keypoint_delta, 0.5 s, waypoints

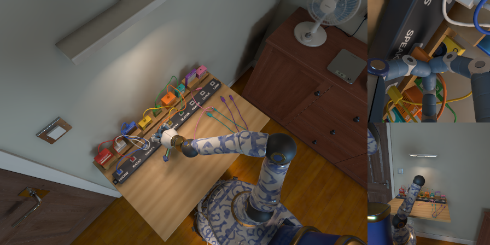R -120 991 359, -60 64 48, -50 -77 39, 0, tips 0 -6 132, 9 3 135, -7 5 134. Base. Camera 1052, 0 92 39, 100 0 0

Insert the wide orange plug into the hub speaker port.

R522487491523535479480470516t500477501i517511498m481510499 B500500500
